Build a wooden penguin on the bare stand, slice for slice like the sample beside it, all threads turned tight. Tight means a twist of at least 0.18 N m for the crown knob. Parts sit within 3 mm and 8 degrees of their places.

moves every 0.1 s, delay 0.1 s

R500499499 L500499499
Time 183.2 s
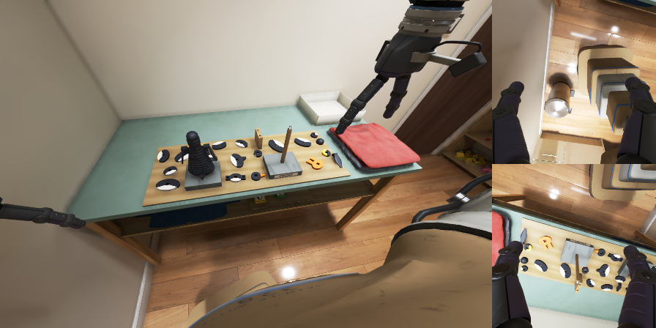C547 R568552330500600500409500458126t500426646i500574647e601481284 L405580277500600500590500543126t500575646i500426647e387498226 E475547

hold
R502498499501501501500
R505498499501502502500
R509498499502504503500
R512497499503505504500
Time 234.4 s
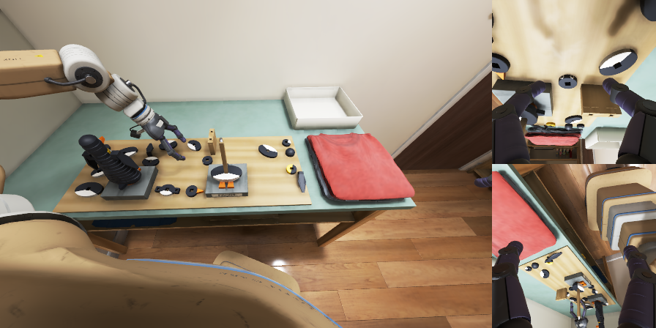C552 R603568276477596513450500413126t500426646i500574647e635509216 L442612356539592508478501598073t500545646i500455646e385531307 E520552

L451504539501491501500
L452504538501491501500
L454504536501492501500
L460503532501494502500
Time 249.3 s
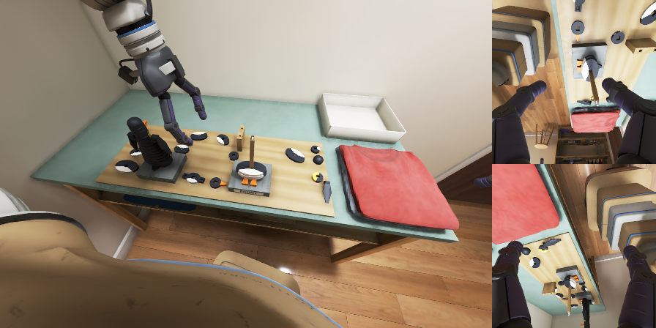C552 R603568276477597513450500413126t500426646i500574647e635508216 L474563324526597496516500599072t500544646i500456647e405498307 E520552

hold
L499498499
R499493499e499495501 L499493499e503504508
R499485499e499486501 L500485499e504504515
R499478499e499479501 L499478499e505499516
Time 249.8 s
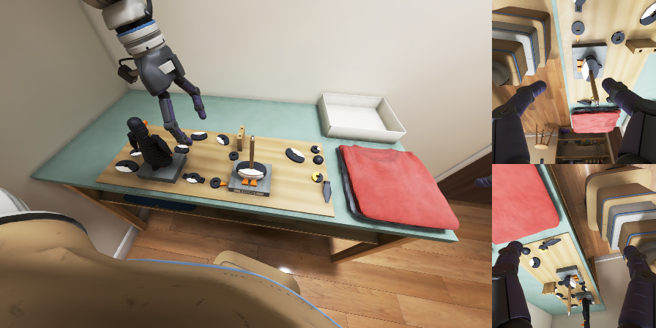C552 R603567276477596513450500413126t500426646i500574647e635508216 L474563324525597496517500599072t500544646i500456647e405499308 E520552

R499474499e498476502 L499474499e505489510
R499473499e498476502 L499474499e504481504
R499476499e499477502 L500477498e503479501
R500483499e500480501 L500483498e501481501
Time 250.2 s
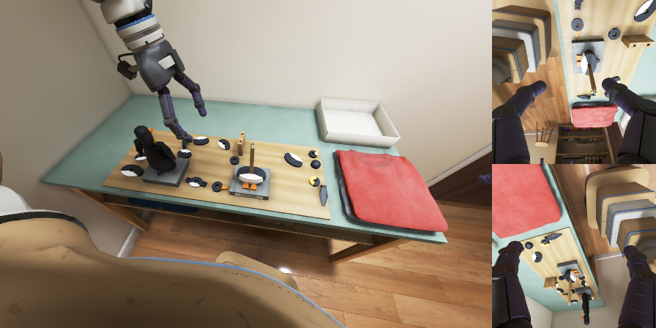C552 R604566277477597513450500413126t500426646i500574647e634508217 L475561325525597496517500599072t500544646i500456647e407504312 E520552

R500492499e501489502 L499492499e501489502
hold
R499499499
hold
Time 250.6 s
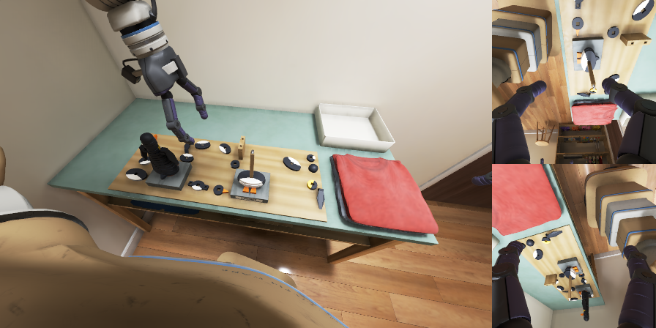C552 R604569277477597513450500413126t500426646i500574647e635509217 L475564326525597496517500599072t500544646i500456647e407505313 E520552

hold
hold
L500499499
Le501492495
Le500485489
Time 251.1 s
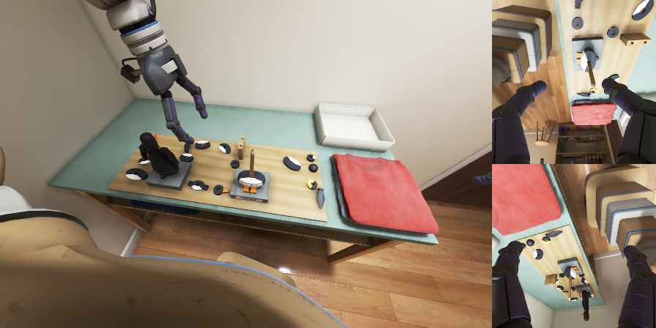C552 R604568277477596513450500413126t500426646i500574647e635508217 L475563326525597496517500599072t500544646i500456647e407505313 E520552

L499499499e499484487
L498499499e499487489
Le500492494
hold
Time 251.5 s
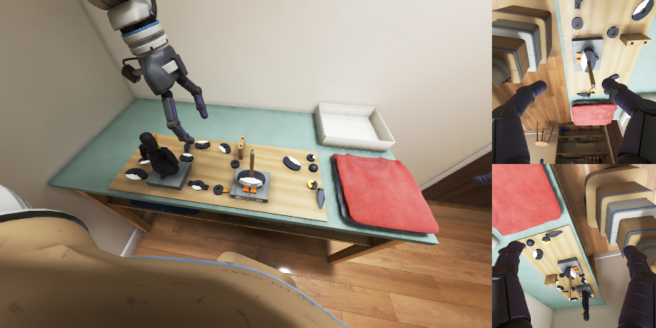C552 R604568277477596513450500413126t500426646i500574647e635508217 L475563326525597496517500599072t500544646i500456647e406499308 E520552

hold
hold
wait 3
L499498498
hold
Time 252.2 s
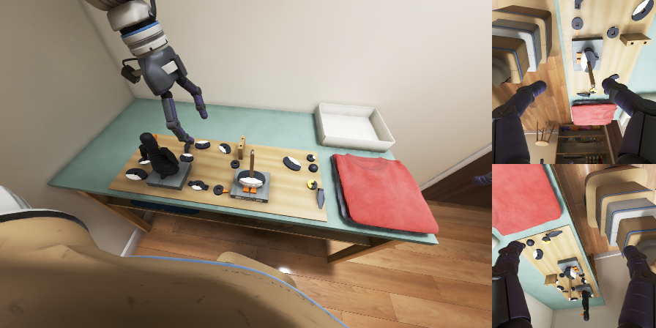C552 R604568277477597513450500413126t500426646i500574647e635508217 L475564326525597496517500599072t500544646i500456647e406499308 E520552

hold
L500499499
B500500502
B504496512
B510490528
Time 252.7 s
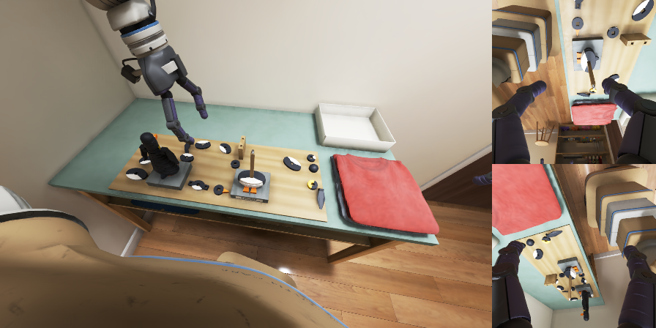C552 R604568277477596513450500413126t500426646i500574647e635508217 L475563326525597496517500599072t500544646i500456647e406498308 E520552

B515485544
B518483552
B517484550
B513487539
